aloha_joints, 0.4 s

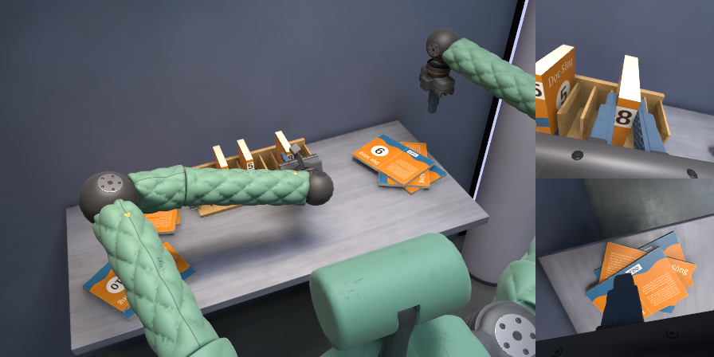R joints 111 63 -99 84 98 -101 -68, 811 -567 181, -1 0 -100, -100 1 1, 0. L joints 109 19 -109 116 23 -88 -71, 800 -99 160, 98 0 -21, 0 -100 0, 20. Torso joints 453. Base. Camera -277 253 1067, 73 -19 -66, -32 -95 -8
[1.903, 0.324, -1.896, 2.019, 0.409, -1.543, -1.244, 0.18, 1.944, 1.098, -1.729, 1.471, 1.718, -1.758, -1.191, 0.00, 0.453, 0.000, 0.000, 0.000]

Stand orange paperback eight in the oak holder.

[1.877, 0.319, -1.916, 1.952, 0.374, -1.486, -1.250, 0.13, 1.945, 1.099, -1.728, 1.472, 1.719, -1.759, -1.190, 0.00, 0.453, 0.000, 0.000, 0.000]
